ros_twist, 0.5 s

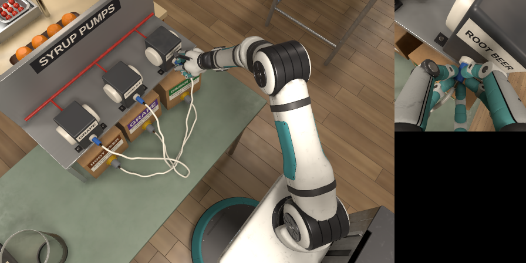R 719 -282 278, 67 3 -74, -19 -96 -21, 18, tips 0 -18 146, 15 -5 145, 9 13 145, -10 14 145, -16 -6 145. Base. Camera 245 256 1321, 21 -31 -93, -77 -64 4

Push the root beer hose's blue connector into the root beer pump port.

twist: {linear: {x: -0.015, y: 0.000, z: 0.000}, angular: {x: 0.00, y: 0.00, z: 0.00}}
gripper: {position: 0.035}
thumb: {thumb_x: 0.000, thumb_y: -0.003, thumb_z: 0.000}
index: {index_x: 0.003, index_y: -0.001, index_z: 0.000}
middle: {middle_x: 0.002, middle_y: 0.003, middle_z: 0.000}
ring: {ring_x: -0.003, ring_y: 0.005, ring_z: 0.000}
little: {little_x: -0.005, little_y: -0.001, little_z: 0.000}
cmd_vel: {linear: {x: 0.000, y: 0.000}, angular: {z: 0.000}}
